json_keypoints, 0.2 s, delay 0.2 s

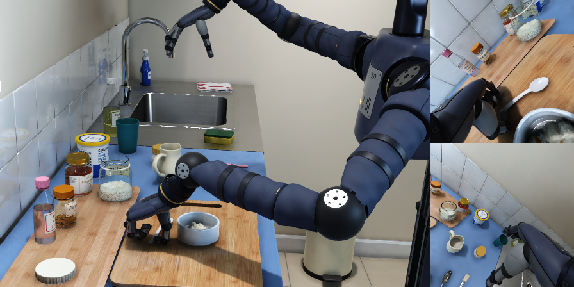R 572 -272 347, 0 0 -100, 100 0 0, 96, tips 15 -12 123, 21 106 124, 4 106 125, -13 107 122, -28 104 102. L 619 233 9, 0 0 -100, -96 28 0, 13, tips 17 -27 106, 17 -67 108, 6 -43 74, -10 -40 66, -22 -39 59. Camera 465 1386 631, 1 -95 -32, -100 -3 4
{"right": {"points": [572.1, -272.2, 467.1, 514.0, -272.1, 347.1, 630.0, -272.2, 347.0], "thumb": [14.9, -12.0, 123.1], "index": [21.1, 105.6, 124.2], "middle": [3.9, 106.3, 125.3], "ring": [-12.6, 106.7, 121.6], "little": [-28.2, 104.3, 102.2]}, "left": {"points": [618.9, 233.7, 129.1, 602.9, 238.0, 9.1, 634.6, 228.9, 9.1], "thumb": [17.0, -27.1, 106.0], "index": [17.2, -66.8, 107.8], "middle": [6.2, -43.3, 74.1], "ring": [-9.9, -39.8, 65.8], "little": [-21.7, -39.0, 59.3]}}

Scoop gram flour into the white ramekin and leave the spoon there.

{"right": {"points": [572.2, -272.2, 467.0, 514.1, -272.0, 347.1, 630.1, -272.1, 346.9]}, "left": {"points": [608.8, 236.9, 128.4, 592.6, 241.0, 8.4, 624.5, 232.2, 8.4], "thumb": [17.0, -27.0, 106.0], "index": [16.7, -67.1, 107.9], "middle": [6.1, -43.4, 73.6], "ring": [-9.9, -39.9, 65.6], "little": [-21.5, -39.0, 59.2]}}
